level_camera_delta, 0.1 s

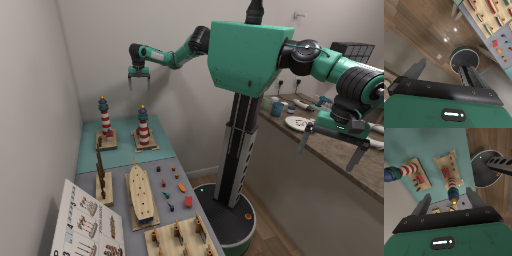R -277 424 1157, -1 100 -1, 98 1 19, 90. L 394 331 454, 0 100 0, -82 0 57, 110. Base. Camera 782, 4 50 86, 100 -7 0

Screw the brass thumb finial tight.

R491487525500500500503 L500500500 B500500500
